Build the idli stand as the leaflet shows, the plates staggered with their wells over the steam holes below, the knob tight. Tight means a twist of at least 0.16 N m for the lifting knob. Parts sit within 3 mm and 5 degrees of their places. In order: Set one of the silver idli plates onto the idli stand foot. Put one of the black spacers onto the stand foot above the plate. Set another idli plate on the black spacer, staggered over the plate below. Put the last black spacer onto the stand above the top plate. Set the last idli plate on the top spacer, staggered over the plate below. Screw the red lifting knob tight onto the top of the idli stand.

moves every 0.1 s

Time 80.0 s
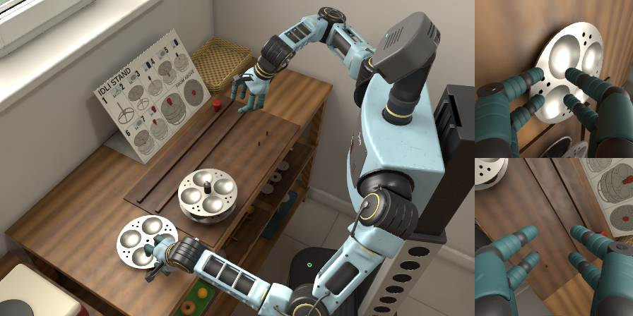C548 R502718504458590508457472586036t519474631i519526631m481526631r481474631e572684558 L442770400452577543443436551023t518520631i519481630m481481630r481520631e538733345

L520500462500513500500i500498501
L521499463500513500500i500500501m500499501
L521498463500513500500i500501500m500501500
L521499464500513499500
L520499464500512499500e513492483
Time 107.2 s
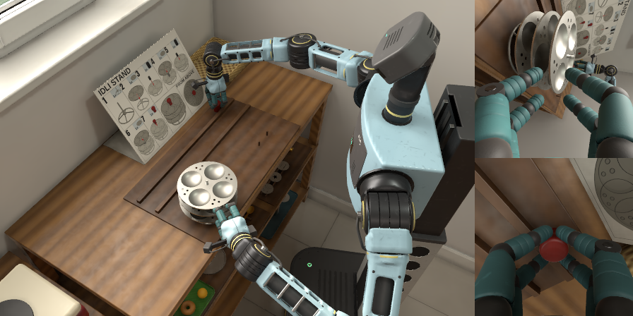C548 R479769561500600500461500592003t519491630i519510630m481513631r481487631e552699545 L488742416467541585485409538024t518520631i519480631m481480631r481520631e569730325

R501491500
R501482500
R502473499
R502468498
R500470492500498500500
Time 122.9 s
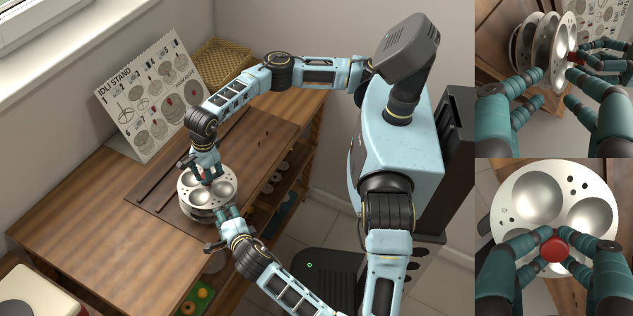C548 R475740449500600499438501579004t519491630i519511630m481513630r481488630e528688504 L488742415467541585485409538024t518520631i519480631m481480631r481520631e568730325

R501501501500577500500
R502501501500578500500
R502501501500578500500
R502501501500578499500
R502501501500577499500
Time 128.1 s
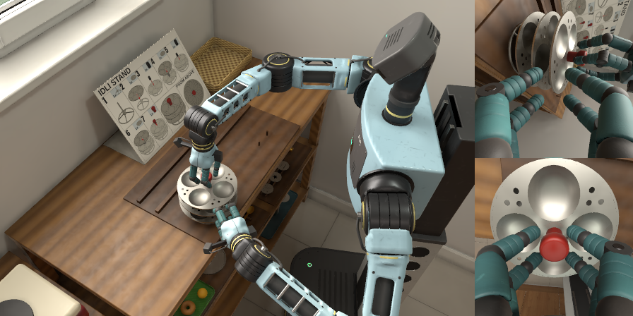C548 R475740449500600499530500595028t518478631i519522631m481522631r481478631e528689504 L488742415467541585485409538024t518520631i519480631m481480631r481520631e569730325

R501499501500423501500
R501499502500423500500
R501500501500423500500
R501500501499422500500
R502500501499423500500
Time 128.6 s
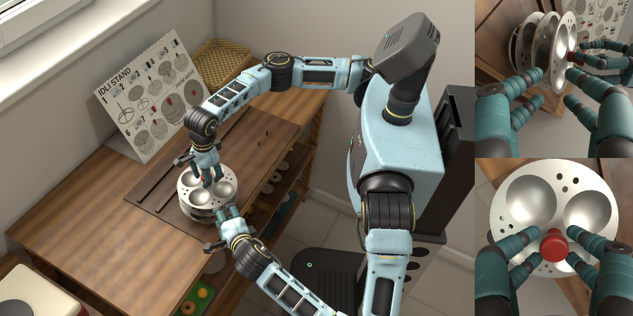C548 R475740449500600500444500583028t518478631i519522631m481522631r481478631e528688504 L488742415467541585485409538024t518520631i519480631m481480631r481520631e569730325

R501499501499423500500
R501499501500423501500
R501499501500423501500
R501499501500423501500
R502500501500426500500
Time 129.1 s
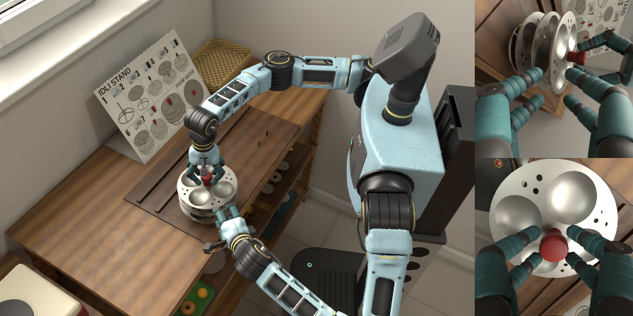C548 R475740449500600500400500496028t518478631i519522631m481522631r481478631e528688504 L488742415467541585485409538024t518520631i519480631m481480631r481520631e569730325

R502500501500445500500
R502500501500467500500
hold
R501499501
hold
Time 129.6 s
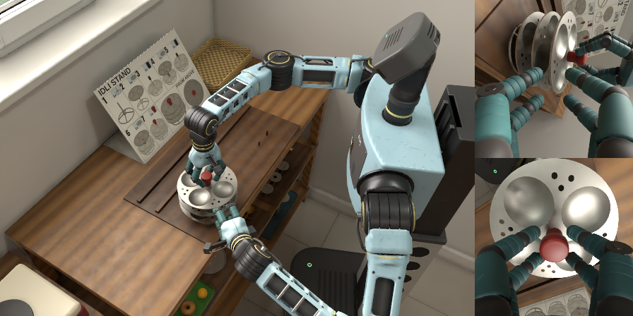C548 R475740449500600500413500450028t518478631i519522631m481522631r481478631e528687504 L488742415467541585485409538024t518520631i519480631m481480631r481520631e569730325

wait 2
Rt500505500i500495500m500494500r500506500
hold
Rt500505500i500495500m500494500
Rt500505500i500495500m500494500r500506500
Rt500505500i500495500m500494500r500506500
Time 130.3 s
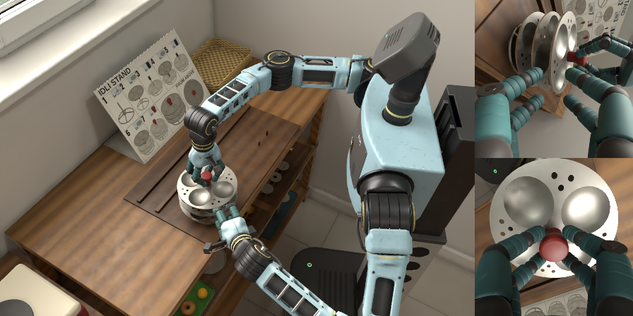C548 R475740449500600500413500450018t518483631i519517631m481516631r481483631e528687504 L488742415467541585485409538024t518520631i519480631m481480631r481520631e569730325

Rt500505500i500495500m500494500
Rt500502499i500498499m500497499r500502499
Rt500506497i500490496m500489495r500510496
Rt500511495i500483492m500482491r500517492
Rt500514494i500479490m500478489r500521490
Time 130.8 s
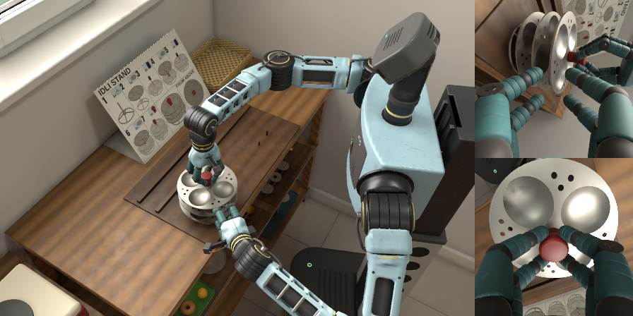C548 R475740449500600500413500450009t519488630i519512630m481512631r481489630e528687504 L488742415467541585485409538024t518520631i519480631m481480631r481520631e569730325

hold
hold
R502499500500504500500r500518491
R502499500500522500500
R502500500500544500500
R502501500500562500500
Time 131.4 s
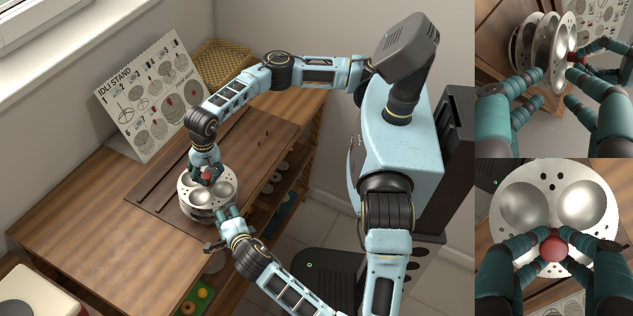C548 R475740449500600500404500473008t519488630i519512630m481511631r481489630e528687504 L488742415467541585485409538024t518520631i519480631m481480631r481520631e569730325

R501501501500572500500
R501501501500575500500e501506500
R501501501500577500500
R501501501500577500500
R501501500500577500500
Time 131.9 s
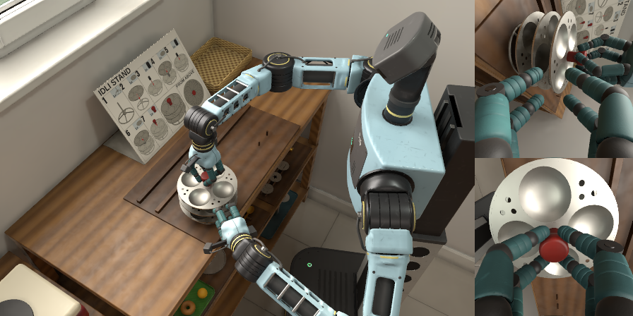C548 R475740449500600500424500565008t519488630i519512630m481511631r481489630e528689504 L488742415467541585485409538024t518520631i519480631m481480631r481520631e569730325

R501501500500577500500
R501501500500577500500
R501501501500577500500
R501501501500578500500
R501501501500578499500
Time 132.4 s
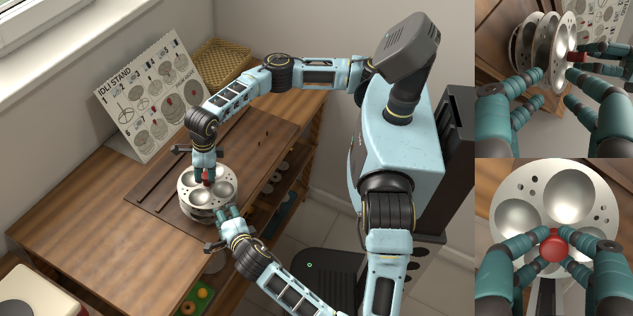C548 R475741449500600500514500599008t519488630i519512630m481511631r481489630e528689504 L488742415467541585485409538024t518520631i519480631m481480631r481520631e569730325

R501501501500578499500
R501501501500577499500
R501501501500577500500
R501501501500577500500
R501501501500577500500
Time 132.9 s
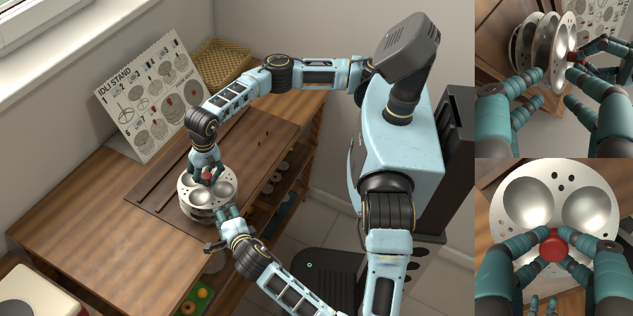C548 R475741449500600499591500540008t519488630i519512630m481511631r481489630e529690504 L488742415467541585485409538024t518520631i519480631m481480631r481520631e569730325

R501501501500577499500
R501501501500577499500
R501501501500577499500
R501501501500577499500
R501501501500577500500
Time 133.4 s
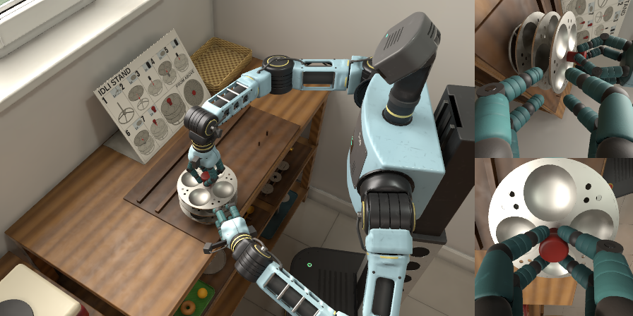C548 R475741449500600499588500453008t519488630i519512630m481511631r481489630e529691504 L488742415467541585485409538024t518520631i519480631m481480631r481520631e569730325

R501501501500578500500
R502501501500578500500e500506499
R502501501500578499500
R502501501500577499500
R502501501500573499500
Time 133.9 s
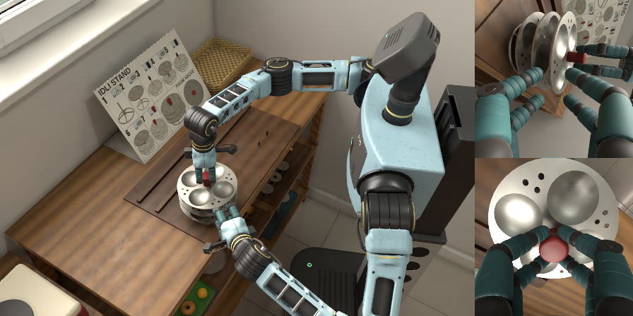C548 R475741449500600500507500400008t519488630i519512630m481511631r481489630e529692504 L488742415467541585485409538024t518520631i519480631m481480631r481520631e569730325

R502501501500555500500
hold
hold
hold
hold
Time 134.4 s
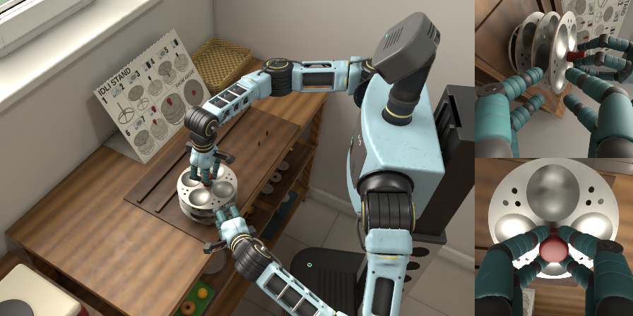C548 R475741449500600500460500409008t519488630i519512630m481511631r481489630e529693504 L488742415467541585485409538024t518520631i519480631m481480631r481520631e569730325

hold
Rt500511495
Rt500506497i500488495m500488494r500511495
R502500501t500497500i500500499m500500499r500499499
Rt499490501i500509501m500509500r500490501
Rt499490501i500511501m500511501r500489501
Rt499491501i500511501m500511501r500489501
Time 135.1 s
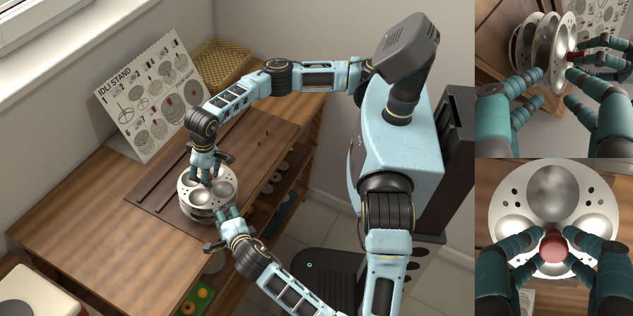C548 R475741449500600500460500409024t518479631i519519631m481519631r481481631e529693504 L488742415467541585485409538024t518520631i519480631m481480631r481520631e569730325

Rt500497500i500506500m500506500
Ri500502500m500502500r500498500
R501499501500497500500t500501500i500499500r500501500
R501499501500478500500m500499500
R501499501500456500500
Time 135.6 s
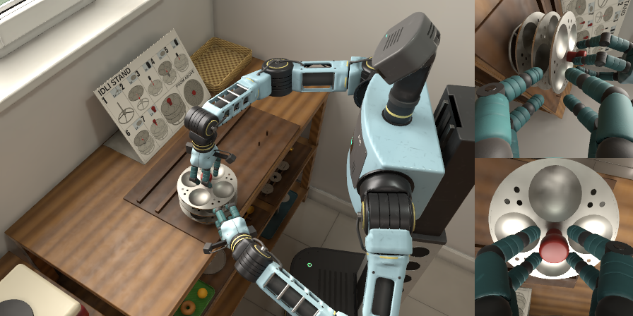C548 R475741449500600500469500405029t518478631i519522631m481523631r481477631e529693504 L488742415467541585485409538024t518520631i519480631m481480631r481520631e569730325

R501498501500437500500
R501498501499428500500
R501498500499425501500
R501499500499424501500
R501499501500423501500
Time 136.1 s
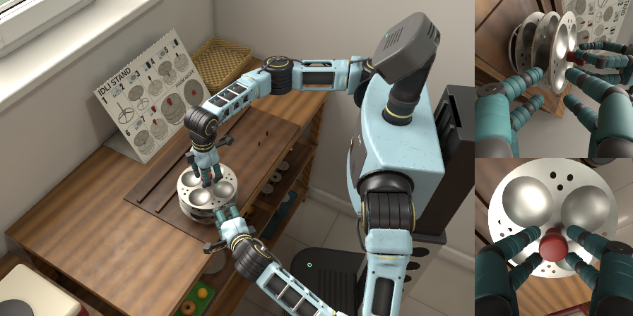C548 R475740449500600499557499418028t518478631i519522631m481522631r481478631e529692504 L488742415467541585485409538024t518520631i519480631m481480631r481520631e569730325

R501499501500423501500
R501499501500423501500
R502499501500423501500
R502499501500423501500
R501499501500423501500
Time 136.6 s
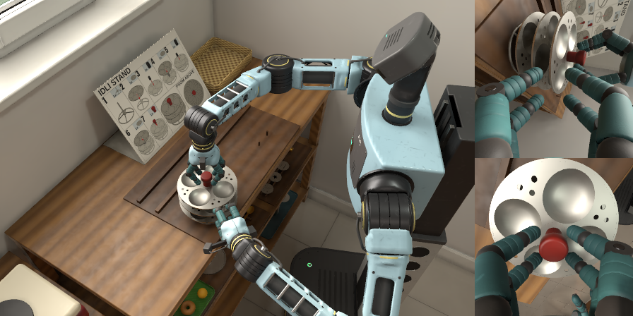C548 R475740449500600499600500505028t518478631i519522631m481522631r481478631e529690504 L488742415467541585485409538024t518520631i519480631m481480631r481520631e569730325

R501500501500423500500
R501500500500423500500
R501500500500423500500
R501499501499423501500
R501499501499423501500
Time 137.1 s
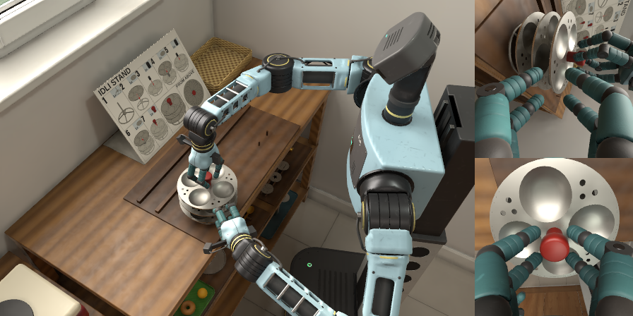C548 R475740449501600499549500587028t518478631i519522631m481522631r481478631e528689504 L488742415467541585485409538024t518520631i519480631m481480631r481520631e569730325

R502499502499423501500
R502499501500423501500
R502500501500423501500
R501500501500423501500
R501499501500423500500
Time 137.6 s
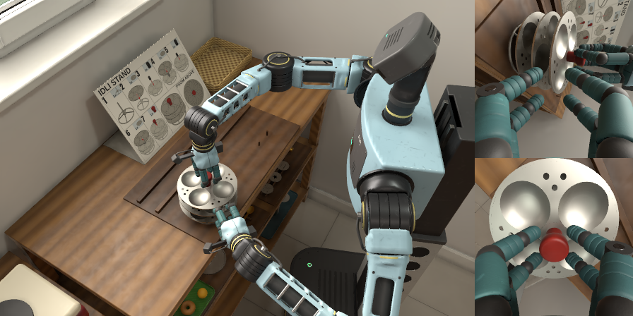C548 R475741449500600500452500588028t518478631i519522631m481522631r481478631e528688504 L488742415467541585485409538024t518520631i519480631m481480631r481520631e569730325

R501499501499423500500
R501499501499423500500
R501499501499423500500
R501499501500423501500
R501500501500423501500
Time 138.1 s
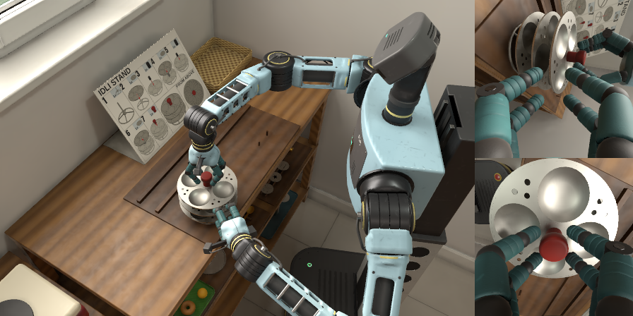C548 R475740449500600499400500506028t518478631i519522631m481522631r481478631e528688504 L488742415467541585485409538024t518520631i519480631m481480631r481520631e569730325

R501500500500427501500
R502500501500446500500
R502499501500468500500
hold
hold
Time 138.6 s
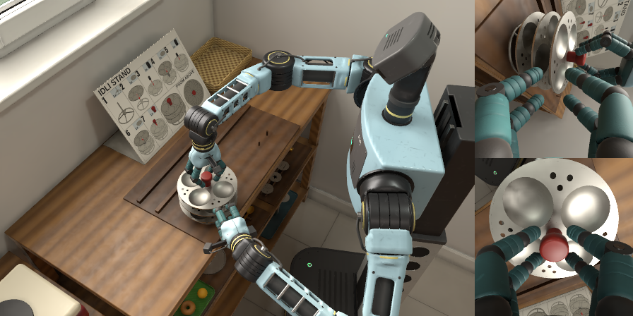C548 R475740449500600500413500451028t518478631i519522631m481522631r481478631e528688504 L488742415467541585485409538024t518520631i519480631m481480631r481520631e569730325

hold
hold
Rt500505500i500495500m500495500r500505500
R501500500
Ri500495500r500505500
Rt500505500i500495500m500495500r500505500
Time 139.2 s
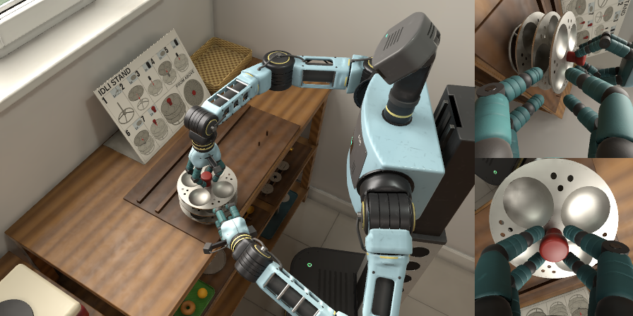C548 R475740449500600500413500451019t518482631i519518631m481518631r481482631e528688504 L488742415467541585485409538024t518520631i519480631m481480631r481520631e569730325

Ri500495500m500495500r500505500
Rt500505500i500495500m500495500r500505500
Rt500505500i500495500m500498500r500500499
Rt500502500i500497499m500496499r500504499
Rt500506497i500490495m500488495r500512495
Rt500509495i500485493m500484493r500517493
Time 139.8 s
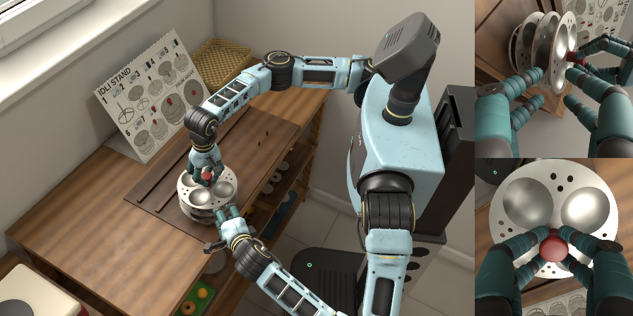C548 R475741449500600500413500451009t518487631i519512630m481514631r481486631e528688504 L488742415467541585485409538024t518520631i519480631m481480631r481520631e569730325

Ri500487494
Rr500514494
R501499501500503500500t500507497
R501499501500522500500
R501500501500544500500
R501501501500562500500
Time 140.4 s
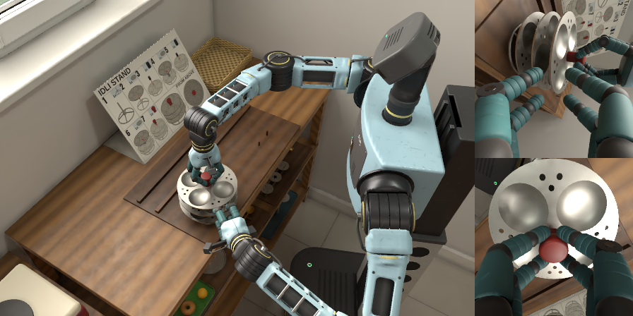C548 R475741449500600500406500466006t519489630i519511630m481513630r481487630e528688504 L488742415467541585485409538024t518520631i519480631m481480631r481520631e569730325

R501501501500572500500t500508497i500486494m500485493r500516493
R502501501500575500500t500509496i500484493m500483492r500518492e500507499
R502501501500577500500t499511496i500482492m500481491r500520491
R502501501500577500500
R502501501500577500500t499509496
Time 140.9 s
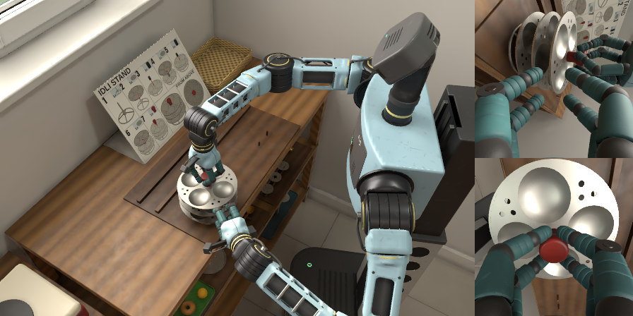C548 R475741449500600500424500566004t519491629i519510630m481513630r481488630e528689504 L488742415467541585485409538024t518520631i519480631m481480631r481520631e569730325

R502501501500577500500
R502501501500577500500i500483491
R502501501500577500500
R502501501500577500500
R502501501500577499500
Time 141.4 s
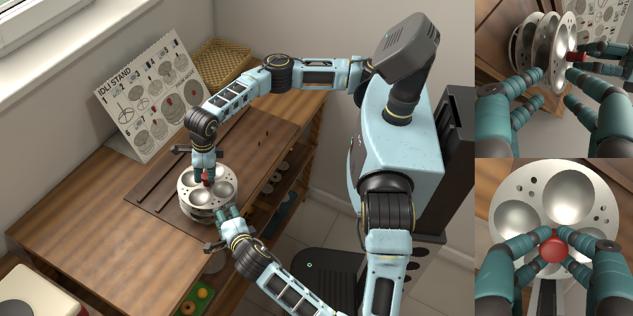C548 R475741449500600500505500600004t519490629i519510630m481513630r481488630e528690504 L488742415467541585485409538024t518520631i519480631m481480631r481520631e568730325

R502501500500577499500
R502501500500577500500
R502501500500577500500
R502501500500577500500
R502501500500577500500
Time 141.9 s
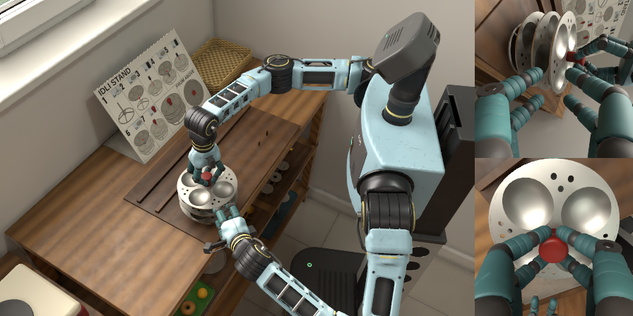C548 R475741449500600499592500540004t519490629i519510630m481512630r481488630e529691504 L488742415467541585485409538024t518520631i519480631m481480631r481520631e569730325

R501501500500577499500
R501501500500577499500
R501501500500577499500
R501501500500577500500
R501501500500577500500
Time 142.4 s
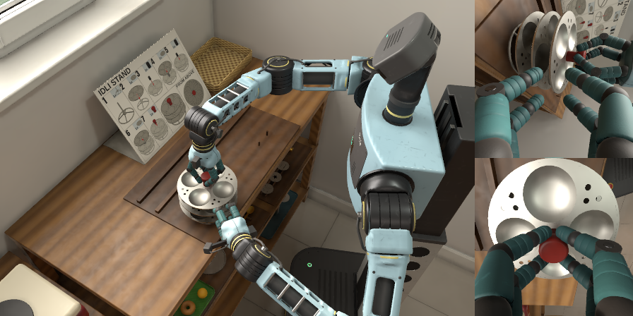C548 R475741449500600499588500452004t519490629i519510630m481513630r481488630e529691504 L488742415467541585485409538024t518520631i519480631m481480631r481520631e568730325

R501501500500577500500
R501501500500577499500
R501501501500577499500
R501501501500577499500
R501501501500573499500
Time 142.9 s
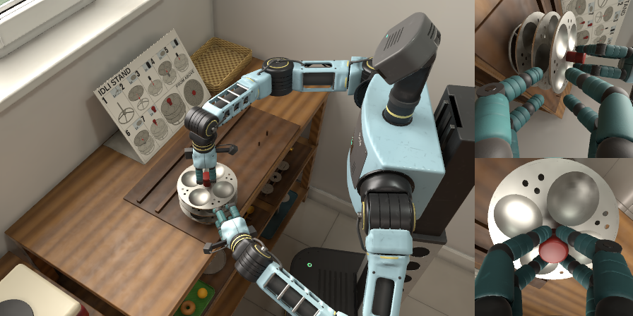C548 R475741449500600500497500400004t519490629i519510630m481512630r481488630e529692504 L488742415467541585485409538024t518520631i519480631m481480631r481520631e568730325

R501501501500554500500
R501501501500532500500
hold
hold
hold
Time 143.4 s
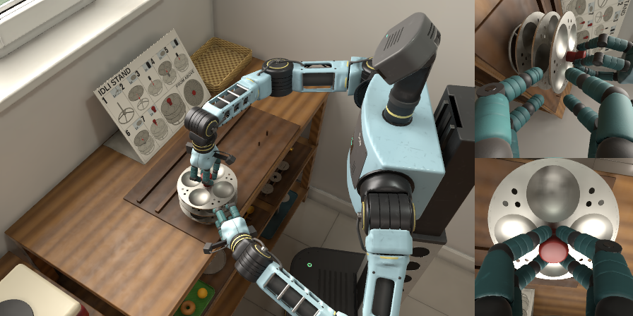C548 R475741449500600500460500408004t519490629i519510630m481512630r481488630e529693503 L488742415467541585485409538024t518520631i519480631m481480631r481520631e568730325

hold
Ri500484492r500519491
R501500501t499504498i500490495m500488494r500513494
Rt499495501i500502500m500500499r500500499
Rt499489502i500511502m500508501r500492501
Rt500488502i500512501m500510501r500491501
Rt500489501i500513501m500510501r500490501
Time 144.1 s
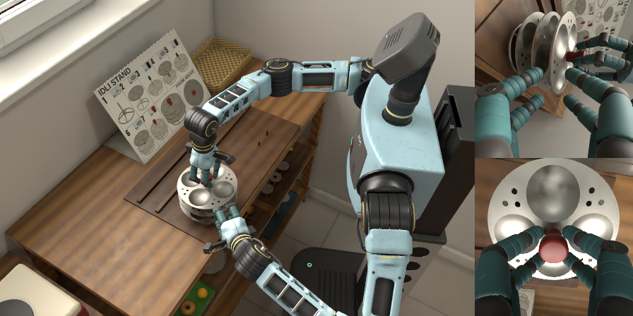C548 R475741449500600500460500408024t519480631i519519631m481520631r481481631e529693503 L488742415467541585485409538024t518520631i519480631m481480631r481520631e568730325

Rt500495500i500507500m500505500r500494500
Rt500499500i500502500r500498500
R501499501499497500500t500501500i500499500m500499500
R501499501499478500500r500501500
R501498501499456500500t500501500
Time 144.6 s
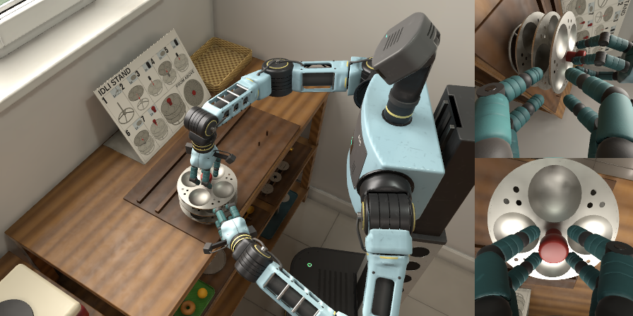C548 R475741449500600499469499405029t519477631i519523631m481522631r481477631e529693504 L488742415467541585485409538024t518520631i519480631m481480631r481520631e568730325

R501498501500438501500
R501498501500429501500
R501498501500425501500
R502499501500424501500
R502499501500423501500
